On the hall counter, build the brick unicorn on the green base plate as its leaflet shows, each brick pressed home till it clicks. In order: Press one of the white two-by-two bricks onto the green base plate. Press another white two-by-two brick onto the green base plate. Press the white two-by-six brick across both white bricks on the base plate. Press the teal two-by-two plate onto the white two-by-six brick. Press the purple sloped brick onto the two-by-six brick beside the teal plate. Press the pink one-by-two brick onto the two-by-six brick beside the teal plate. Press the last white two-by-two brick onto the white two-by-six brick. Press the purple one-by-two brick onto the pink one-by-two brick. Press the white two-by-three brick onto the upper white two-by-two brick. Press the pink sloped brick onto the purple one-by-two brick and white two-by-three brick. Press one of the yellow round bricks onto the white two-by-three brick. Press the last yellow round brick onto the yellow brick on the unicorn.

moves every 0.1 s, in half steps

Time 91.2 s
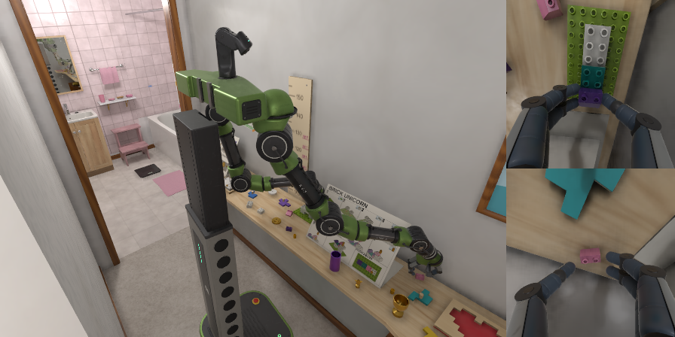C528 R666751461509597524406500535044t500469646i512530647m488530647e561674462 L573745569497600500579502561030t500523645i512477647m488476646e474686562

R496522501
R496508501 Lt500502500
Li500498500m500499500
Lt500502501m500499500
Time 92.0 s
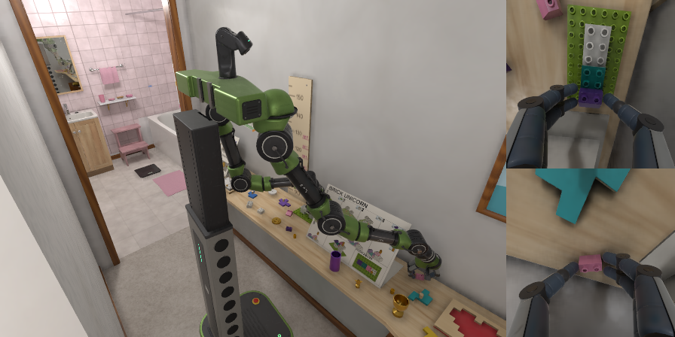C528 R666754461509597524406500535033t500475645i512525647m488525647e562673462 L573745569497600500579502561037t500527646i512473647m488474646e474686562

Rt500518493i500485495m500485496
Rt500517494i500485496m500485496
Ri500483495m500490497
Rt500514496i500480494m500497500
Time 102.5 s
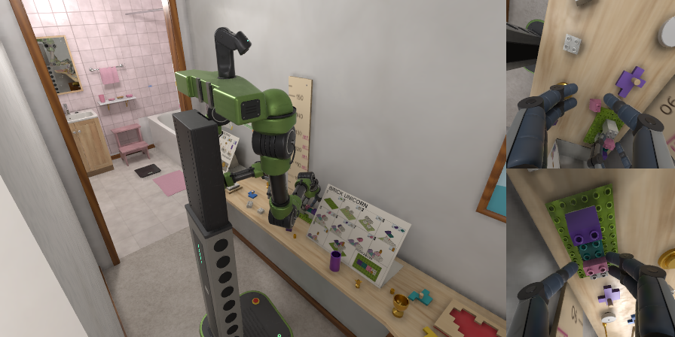C528 R566745580486598514414495449041t500473645i512529647m488532647e521686485 L520731591500600500555500584037t500528646i512473647m488473646e426682556

Rm500495499 L491490624500470500500
L485488640502466499500
Rm500497500 L476486645502464499500
L461486643502462501500
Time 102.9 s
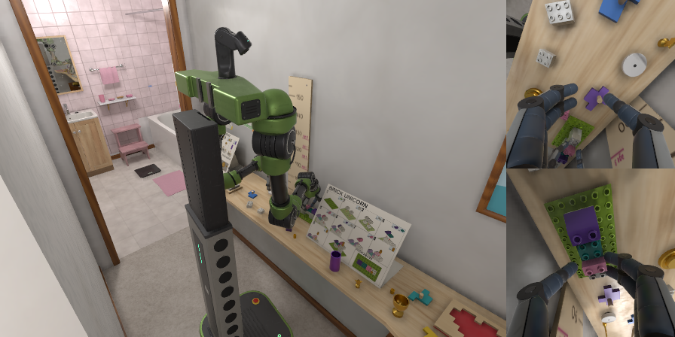C528 R566745580486598514414495449038t500472645i512527647m488528647e521685485 L517730615501600499538500593037t500528646i512473647m488473646e437685551

Rm500499500 L445486636502460501500
L428486628502458501500
L416486621502458501500
L409486617502458501500
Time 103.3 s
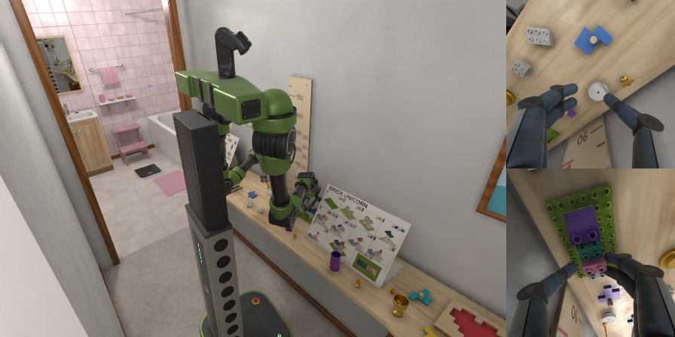C528 R566745580486598514414495449038t500472645i512527647m488527647e521686485 L505727637501600500514500599037t500528646i512473647m488473646e448687553

R498496499 L406486615502458501500
R496480499 L408486615502458501500
R486462502499498498500 L409484617501458502500
R448456507497496497500 L409484617501458502500
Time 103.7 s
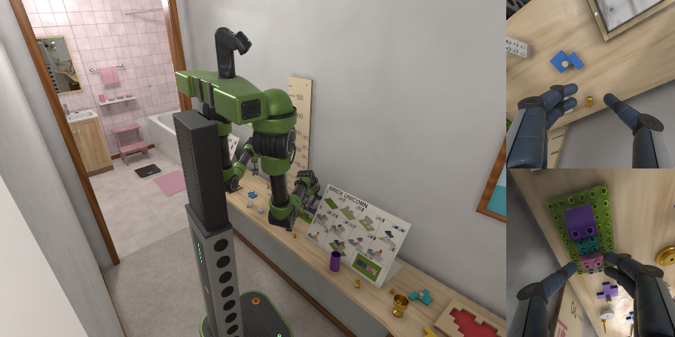C528 R565741581487598514414496449038t500472645i512527647m488527647e520686485 L489725657501600499489501599037t500528646i512473647m488473646e456688561

R404462513496492493500t500497500i500503500m500503500 L406484615501458502500
R364478519494490491500 L406486615502458501500
R346490520491488490500 L403486612502458501500
R340498521491486490500 L397484605502458501500
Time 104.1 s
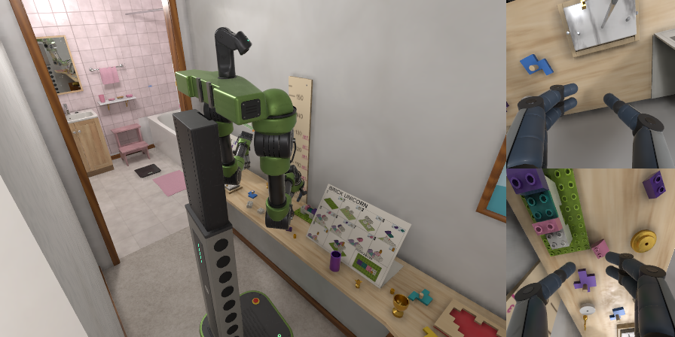C528 R543737584491599510417498444043t500469645i512530647m488530647e516686484 L473723677501600500465500594037t500528646i512473647m488473646e460687576

R341500523491486490500 L389484597501458502500
R343502522491486490500 L379484583501460502500
R341502523492488492500 L371484569501462502500
R342506521492488492500 L363486554501464502500
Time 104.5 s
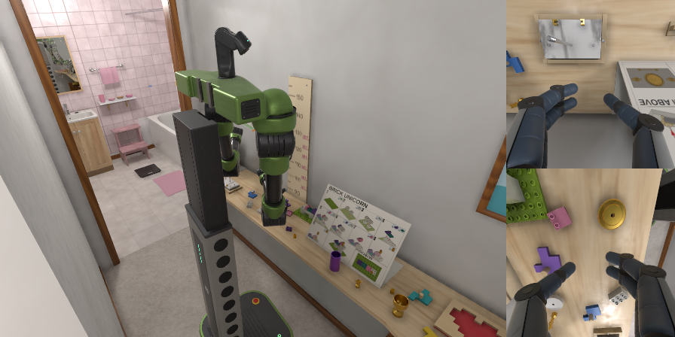C528 R516738588497600504422500438043t500469645i512530647m488530647e511686487 L452721691501600499444501583037t500528646i512473647m488473646e459683591

R350510519492488492500 L363486544501464502500
R391522512493490496500 L383488535502470501500
R437530506 L411490525502478501500
R478526502498498501500 L450494513
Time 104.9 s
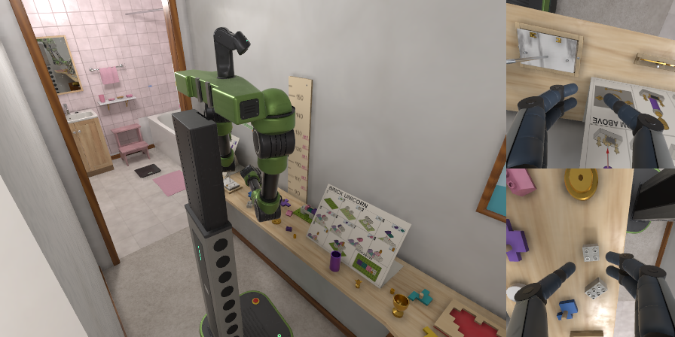C528 R498742590500600500425500434043t500469645i512530647m488530647e505684494 L433720698501600500431501573037t500528646i512473647m488473646e454680600

R495514497
L495496497501498502500
hold
hold
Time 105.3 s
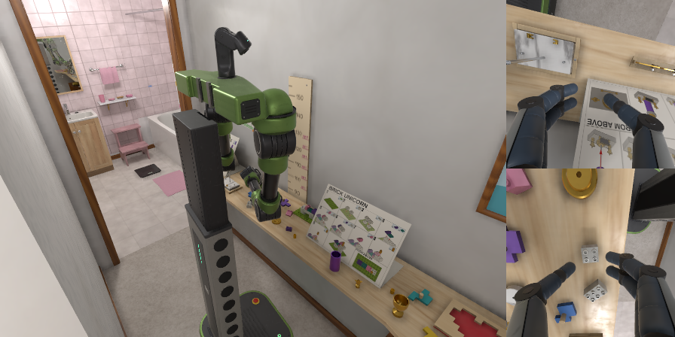C528 R498743590500600500425500434043t500469645i512530647m488530647e505684494 L432719698500600500430500572037t500528646i512473647m488473646e453680601

R498518499
R498540501
R500556500
R499554498
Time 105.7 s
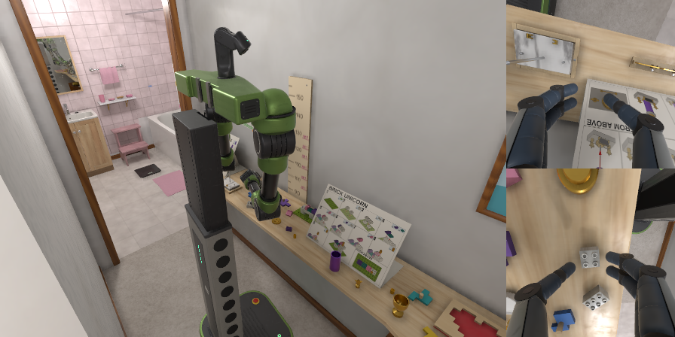C528 R498750591500600500425500434043t500469645i512530647m488530647e505683495 L432719698500600500430500572037t500528646i512473647m488473646e453680601

R499540498
R499524496
hold
hold
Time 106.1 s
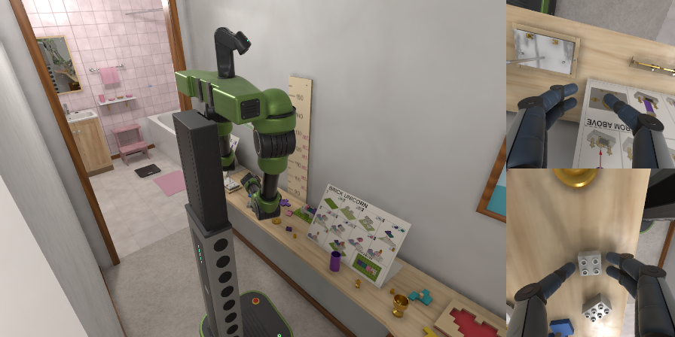C528 R498754591500600500425500434043t500469645i512530647m488530647e505683496 L432719698500600500430500572037t500528646i512473647m488473646e453680601

hold
R499500498t500504500i500495500m500496500
Rt500512500i500488500m500488500
Rt500512500i500488500m500488500
Rt500507499i500495499m500494499
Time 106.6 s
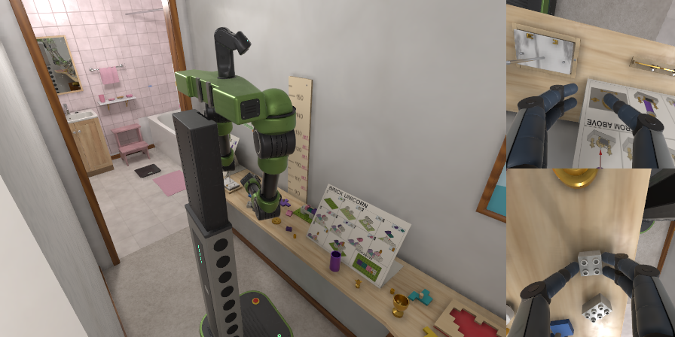C528 R498754591500600500425500434028t500477646i512522647m488523647e505683496 L432719698500600500430500572037t500528646i512473647m488473646e453680601

Rt500514494i500489496m500489496
Rt500524488i500481492m500481492
Rt500525488i500479492m500479492
Rt500525489i500478492m500478492
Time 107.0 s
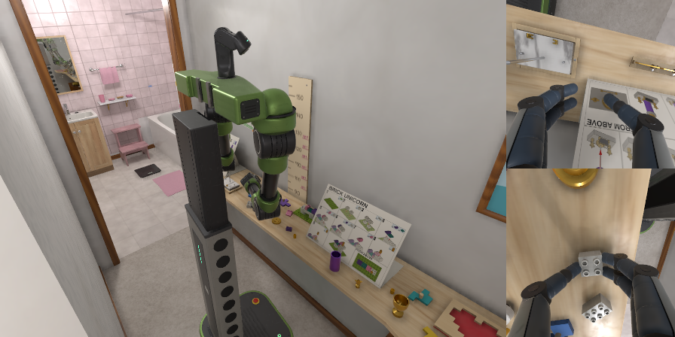C528 R498754591500600500425500434025t500479644i512522647m488522647e505683496 L432719698500600500430500572037t500528646i512473647m488473646e453680601

hold
hold
R499482496i500477491
R505464497
R526446495
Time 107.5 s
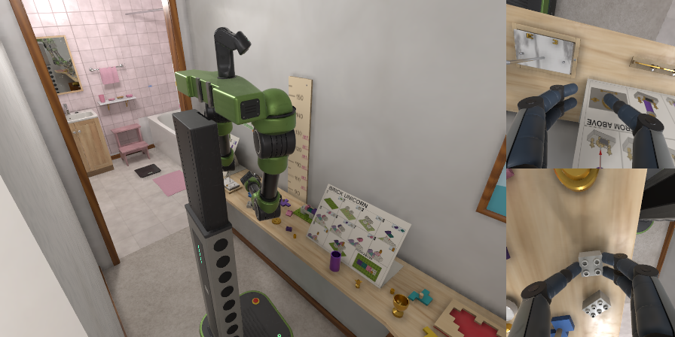C528 R498751591500600500425500434025t500479644i512522647m488522647e505683495 L432719698500600500430500572037t500528646i512473647m488473646e453680601

R554438494
R588444489499502502500
R612454487499504502500
R626466486499506502500
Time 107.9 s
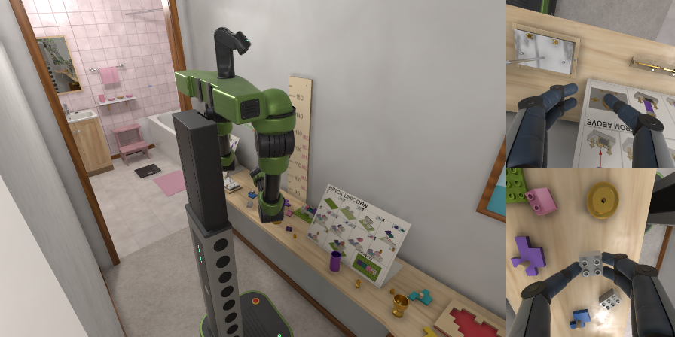C528 R513742589499600499424499435025t500480644i512522647m488522647e509684492 L432719698500600500430500572037t500528646i512473647m488473646e453680601

R631468487498506501500
R631468487498506501500
R631468487498504501500
R631468487498504501500
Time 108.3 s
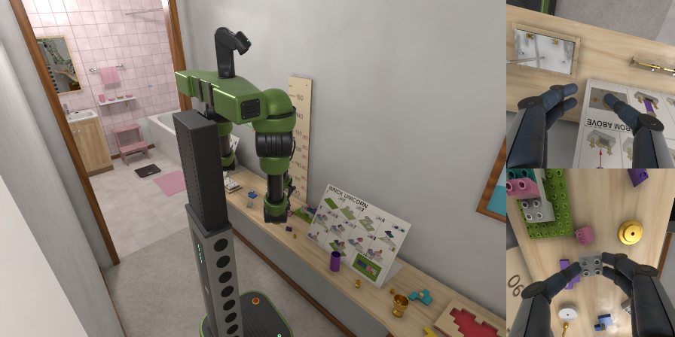C528 R536737588497600498422497437025t500480644i512522647m488522647e514685491 L432719698500600500430500572037t500528646i512473647m488473646e453680601

R630470485498504501500
R629474487498506501500
R623484487
R588504489498504501500
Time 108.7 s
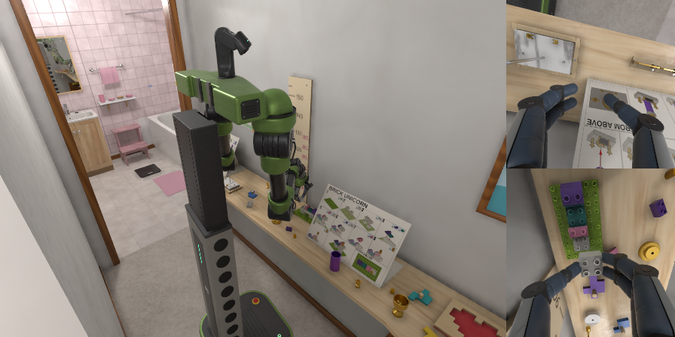C528 R558733586497600497421496439025t500480644i512522647m488522647e519684493 L432719698500600500430500572037t500528646i512473647m488473646e453680601

R547522492
R514522496
hold
hold
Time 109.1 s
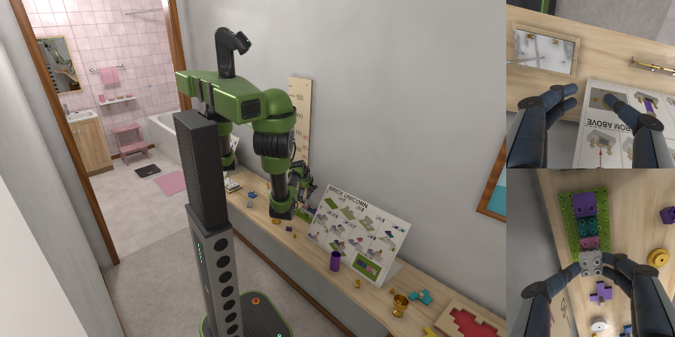C528 R561736586496600497420495440025t500480644i512522647m488522647e521683495 L432719698500600500430500572037t500528646i512473647m488473646e453680601

Rt500524490m500477491
hold
R499500496
R498502494502496499500
R496506491502492499500
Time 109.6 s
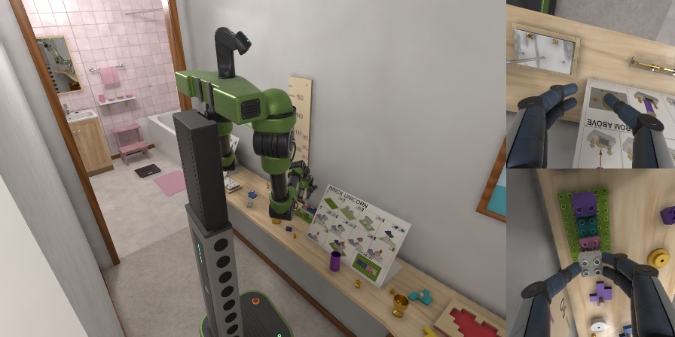C528 R561737585497600497421496439025t500479644i512522646m488522647e521683494 L432719698500600500430500572037t500528646i512473647m488473646e453680601

R497514490
R498522492
R501526496
R501522496
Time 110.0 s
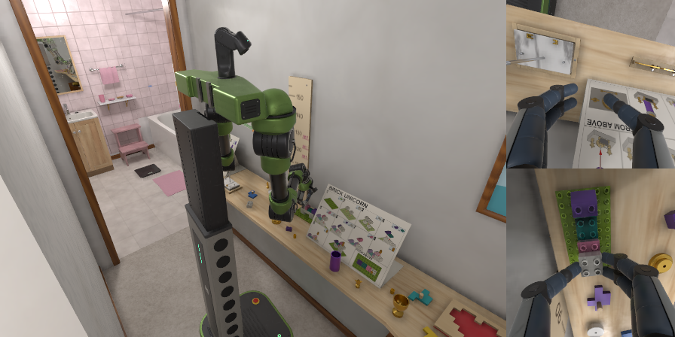C528 R561740585497600497422496437025t500479644i512522646m488522647e521684493 L432719698500600500430500572037t500528646i512473647m488473646e453680601

R501518496
R499516496
R498518494
R498520494
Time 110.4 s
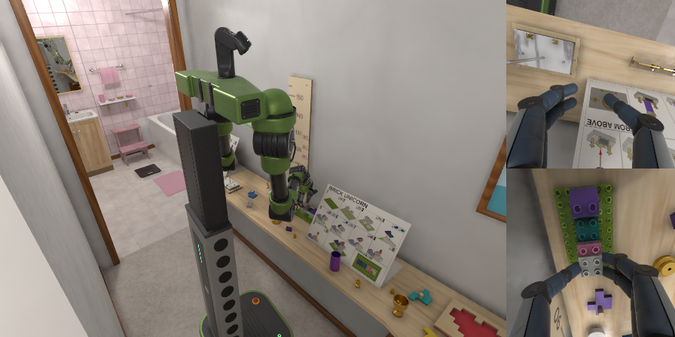C528 R561743585497600497422496437025t500479644i512522646m488522646e521684493 L432719698500600500430500572037t500528646i512473647m488473646e453680601

R498518494
hold
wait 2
R499504496500500500500t500512496i500488496m500488496
R499500496t500499500i500499500m500499500
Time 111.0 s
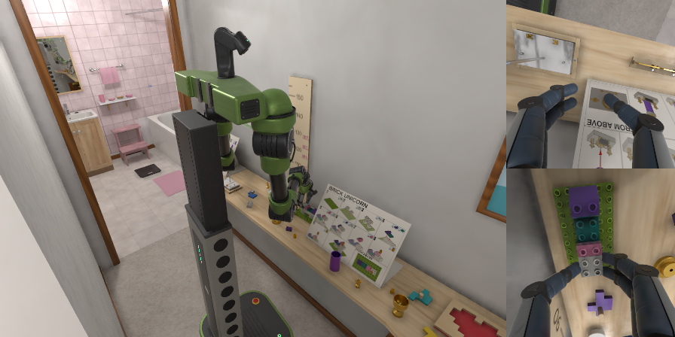C528 R561743584497600498422496437026t500479644i512522646m488522646e521684493 L432719698500600500430500572037t500528646i512473647m488473646e453680601

R499498496t500498500i500501500m500501500
Rt500498500i500502500m500502500
Rt500497500i500503500m500503500
Rt500498500
R498498499
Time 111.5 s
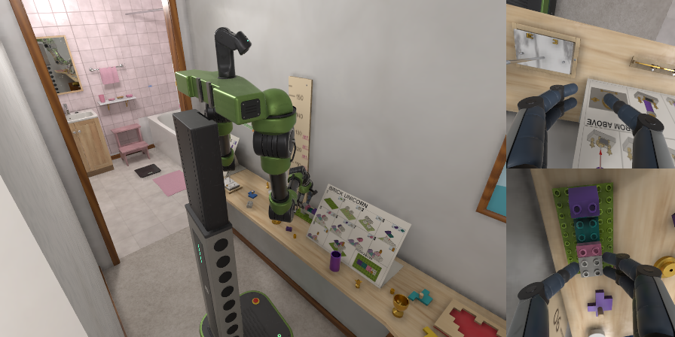C528 R561743584497600498422496437033t500475644i512525647m488526647e521684492 L432719698500600500430500572037t500528646i512473647m488473646e453680601

R498496499t500499501i500502500m500501500
R497480497502502499500t500498501m500501500
R496464491502506499500t500498501
R480458470501524498500
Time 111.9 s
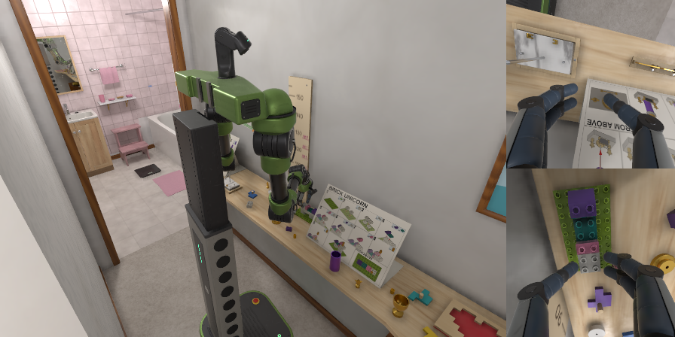C528 R561740584497600498421497439036t500473645i512527647m488526647e520684492 L432719698500600500430500572037t500528646i512473647m488473646e453680601

R463464446499542498500t500496500i500503500m500504500
R447478425499560496500t500496500
R440490414499568496500m500503500
R437500411499572496500
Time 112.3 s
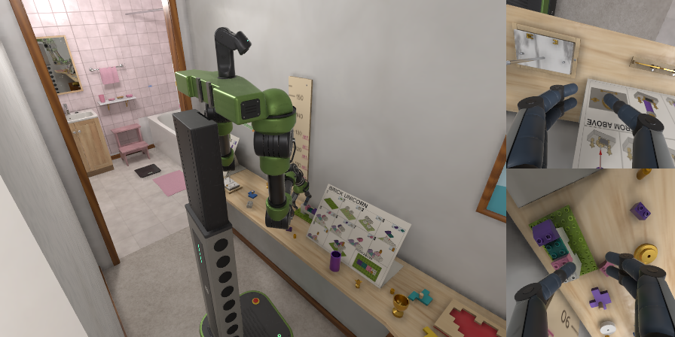C528 R552736572499600499405498468043t500469645i512530647m488530647e516686484 L432719698500600500430500572037t500528646i512473647m488473646e453680601

R437504411499572498500
R437506411499574498500
R437506411499574498500
R437510411499572498500
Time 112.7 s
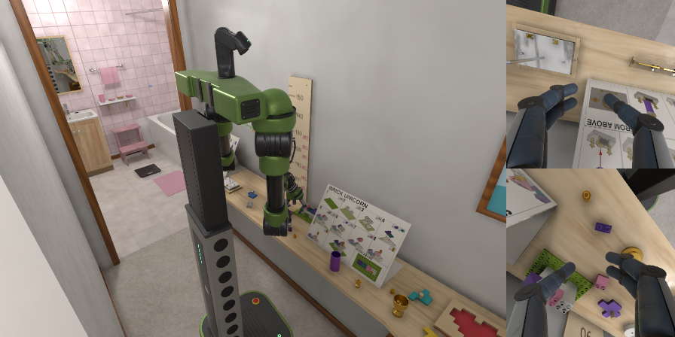C528 R542737557500600500401500511044t500469645i512530647m488530647e513687474 L432719698500600500430500572037t500528646i512473647m488473646e453680601

R443514416499568498500
R459524438499550498500
R476532465
R490528486498510501500
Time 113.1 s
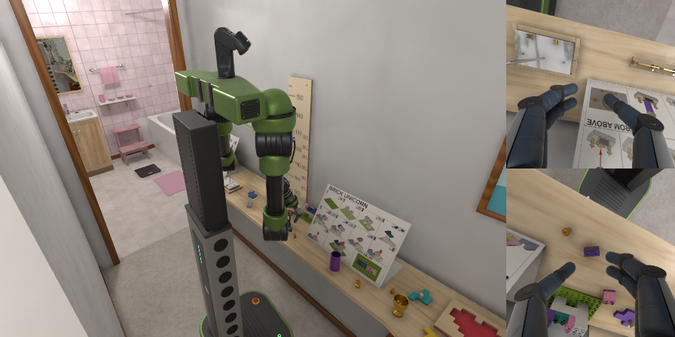C528 R535742548501600501407501537044t500469645i512530647m488530647e512688467 L432719698500600500430500572037t500528646i512473647m488473646e453680601

hold
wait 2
R499500496
hold
hold
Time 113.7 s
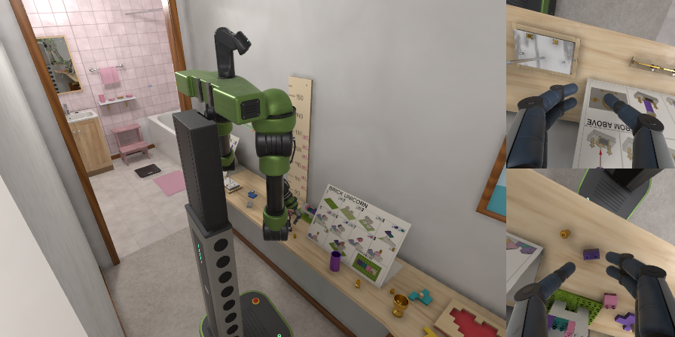C528 R535743547500600500407500538044t500469645i512530647m488530647e512688467 L432719698500600500430500572037t500528646i512473647m488473646e453680601

hold
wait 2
R498520499
R498540501
R498556501
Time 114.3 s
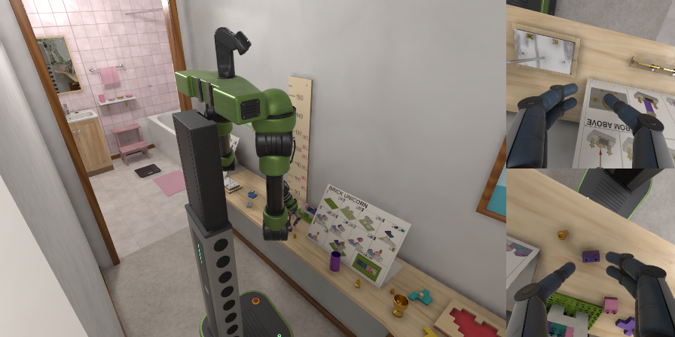C528 R535747548500600500407501538044t500469645i512530647m488530647e512688468 L432719698500600500430500572037t500528646i512473647m488473646e453680601

R500556500
R499542498
R499526496
hold
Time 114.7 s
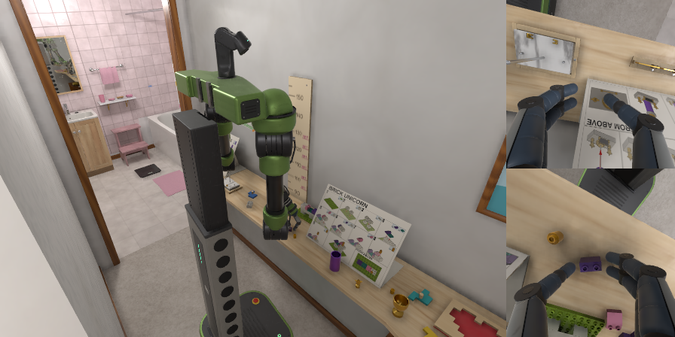C528 R535754548500600500407500538044t500469645i512530647m488530647e512688469 L432719698500600500430500572037t500528646i512473647m488473646e453680601

hold
R499500498
Rt500504500i500496500m500496500
Rt500508500i500493500m500492500
Rt500505499i500496499m500496499
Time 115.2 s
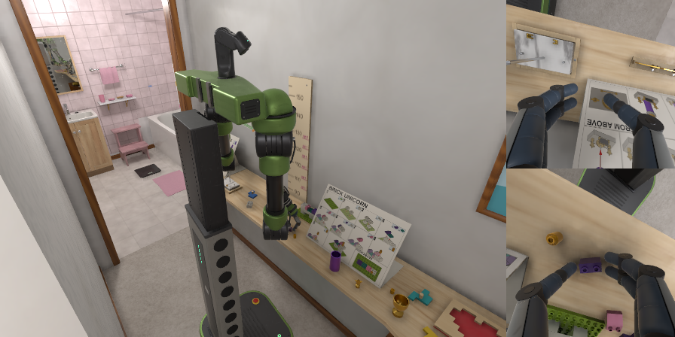C528 R535754548500600500407500538037t500473645i512527647m488527647e512688469 L432719698500600500430500572037t500528646i512473647m488473646e453680601

Rt500502500i500497500m500497500
Rt500504500i500495500m500495500
Ri500496500m500496500
Rt500504500i500495500m500495500
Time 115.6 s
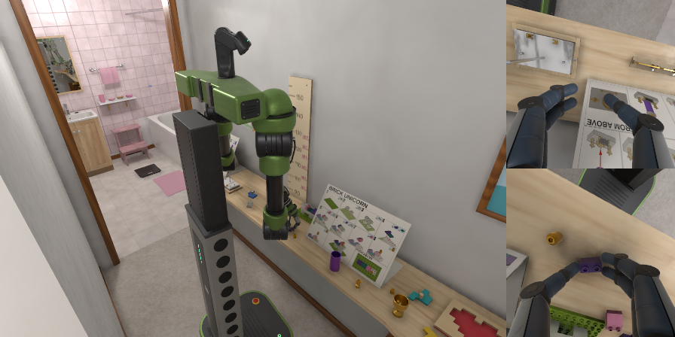C528 R535754548500600500407500538028t500477645i512522647m488523647e512688469 L432719698500600500430500572037t500528646i512473647m488473646e453680601

Rt500505499i500496499m500496499
Rt500512495i500491497m500490497
Rt500518492i500487495m500486495
Rt500517493
